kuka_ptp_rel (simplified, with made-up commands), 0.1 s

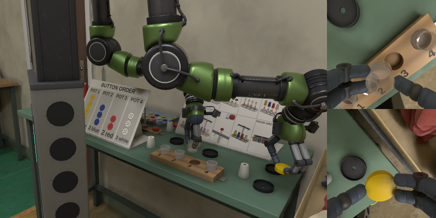R joints 33 -1 91 35 -103 70, 402 -365 92, -1 -4 -100, -17 -98 4, 34, tips 0 -27 130, 12 23 130, -12 23 130. L joints -45 -5 90 40 -70 104, 296 -93 68, -1 -3 -100, -37 -93 3, 27, tips 0 23 128, 12 -22 130, -12 -22 131. Torso joints 845. Base. Camera -186 -779 429, 45 85 -27, 89 -46 3

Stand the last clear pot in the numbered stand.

R: GRIP(18.0)
L: PTP_REL {A1 -0.18, A2 0.10, A3 -0.09, A4 -0.02, A5 0.03, A6 -0.01}
L: GRIP(12.6)
